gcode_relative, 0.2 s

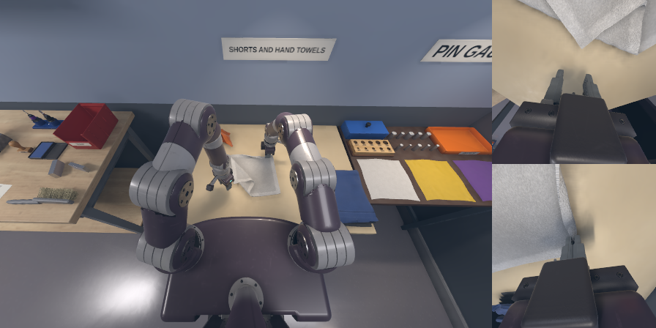R 566 -128 832, 4 0 -100, 100 0 4, 4. L 365 103 863, 1 0 -100, -68 -73 -1, 40. Base. Head 0 58. Camera 12 0 1625, 53 0 -85, 0 -100 0

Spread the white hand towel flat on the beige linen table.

T1 G91 G1 X0.0 Y0.0 Z0.0 A0.0 B0.0 C0.0 S0.0
T2 G91 G1 X19.0 Y-23.0 Z-1.7 A0.1 B0.0 C-0.7 S40.0
